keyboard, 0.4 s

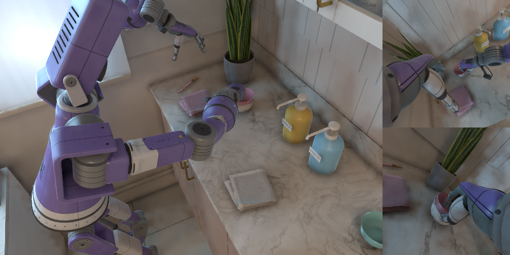R 107 908 1067, 13 94 32, 36 -34 87, 20, tips 15 29 124, 21 65 126, 4 65 126, -13 65 122. L -71 647 1057, 0 100 0, -92 0 -38, 96, tips 15 12 123, 21 -106 124, 4 -106 125, -13 -107 122. Camera 983, -7 70 71, 100 9 0

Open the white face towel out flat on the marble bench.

R> a4 r34 s10 z8 thumb 0 -4 0 index 0 4 0 middle 0 4 0 ring 0 3 0 L> d14 f28 s23 e2 l1 x26 thumb 0 -18 1 index 0 18 1 middle 0 17 0 ring 0 18 0
